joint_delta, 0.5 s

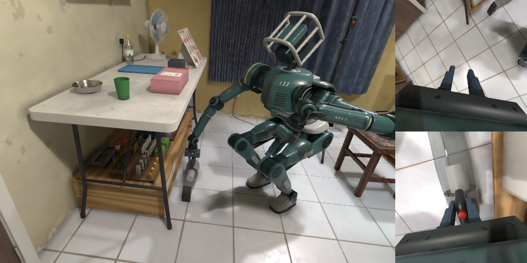R joints 38 37 -96 40 89 -34 -48, 384 -402 132, 1 -1 -100, 82 -57 1, 25. L joints 130 84 -119 123 94 -73 -43, 417 329 668, 37 -20 -91, -92 -19 -34, 30. Torso joints 18. Base. Camera 1038 859 1153, -42 -78 -47, -89 46 4

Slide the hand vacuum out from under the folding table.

R530530454560493505548475 L499502499501499501499500 T501
